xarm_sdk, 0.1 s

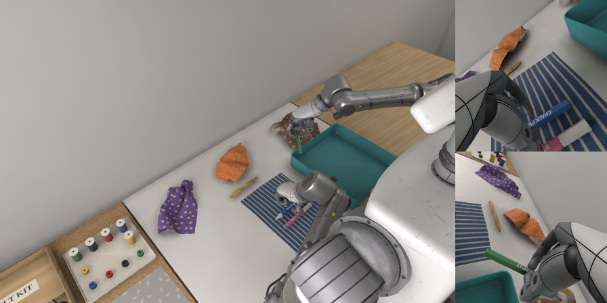R 577 -263 934, 0 0 -100, 69 72 0, 0, tips 18 40 122, 19 62 124, 7 48 69, -11 46 62. L 432 -77 816, -5 0 -100, -100 -6 5, 11, tips 17 -32 122, 19 -70 124, 7 -48 70, -11 -45 63. Base. Camera -16 487 1783, 58 -41 -70, -62 -79 -5
right.set_servo_cartesian([576.7, -263.1, 934.0, 179.8, -0.1, 136.0])
right.set_gripper_position(0)
right.move_thumb(17.9, 40.1, 122.4)
right.move_index(19.0, 62.1, 123.6)
right.move_middle(6.9, 47.9, 69.3)
right.move_ring(-10.9, 45.6, 62.0)
left.set_servo_cartesian([431.6, -77.1, 816.1, 177.1, 0.1, -86.4])
left.set_gripper_position(93)
left.move_thumb(16.5, -31.6, 122.5)
left.move_index(18.7, -70.4, 124.2)
left.move_middle(7.0, -47.9, 70.4)
left.move_ring(-11.0, -45.4, 62.5)
base.move(0.0, 0.0, 0.0)

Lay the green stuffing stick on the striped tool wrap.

right.set_servo_cartesian([576.7, -262.2, 933.9, 179.8, -0.1, 136.0])
right.move_thumb(18.9, 45.0, 120.4)
right.move_index(19.8, 57.3, 121.5)
right.move_middle(6.9, 48.0, 69.3)
right.move_ring(-10.9, 45.6, 61.9)
left.set_servo_cartesian([432.5, -77.1, 831.3, 177.1, 0.1, -86.4])
left.set_gripper_position(91)
left.move_thumb(17.2, -32.0, 122.5)
left.move_index(17.7, -70.3, 124.2)
left.move_middle(7.0, -47.9, 77.4)
left.move_ring(-11.0, -43.5, 69.5)
base.move(0.1, -0.1, 0.0)
